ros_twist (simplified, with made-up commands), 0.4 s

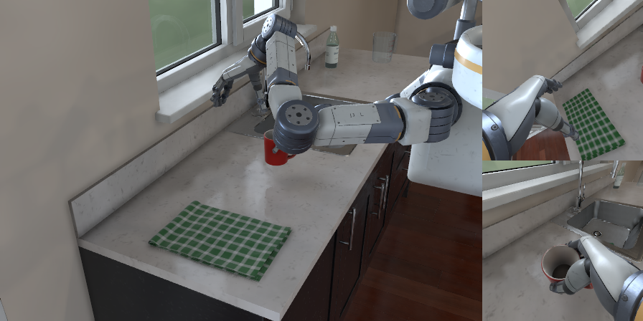R 543 -150 1033, 58 27 -77, 42 -91 0, 77, tips 14 4 124, 21 100 126, 3 91 125, -12 91 122, -27 89 109. L 504 142 1282, 0 0 -100, -100 0 0, 96, tips 15 12 123, 21 -106 124, 4 -106 125, -13 -107 122, -28 -104 102. Camera -48 1151 1749, 43 -77 -48, -88 -47 -2

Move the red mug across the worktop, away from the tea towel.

right_twist: {linear: {x: 0.216, y: -0.018, z: -0.007}, angular: {x: 0.00, y: 0.00, z: 0.00}}
right_gripper: {position: 0.062}
right_thumb: {thumb_x: 0.000, thumb_y: 0.000, thumb_z: 0.000}
right_index: {index_x: 0.000, index_y: 0.000, index_z: 0.000}
right_middle: {middle_x: 0.000, middle_y: 0.000, middle_z: 0.000}
right_ring: {ring_x: 0.000, ring_y: -0.004, ring_z: 0.000}
right_little: {little_x: 0.000, little_y: 0.000, little_z: 0.000}
left_twist: {linear: {x: 0.000, y: 0.000, z: 0.000}, angular: {x: 0.00, y: 0.00, z: 0.00}}
left_gripper: {position: 0.096}
left_thumb: {thumb_x: 0.000, thumb_y: 0.000, thumb_z: 0.000}
left_index: {index_x: 0.000, index_y: 0.000, index_z: 0.000}
left_middle: {middle_x: 0.000, middle_y: 0.000, middle_z: 0.000}
left_ring: {ring_x: 0.000, ring_y: 0.000, ring_z: 0.000}
left_little: {little_x: 0.000, little_y: 0.000, little_z: 0.000}
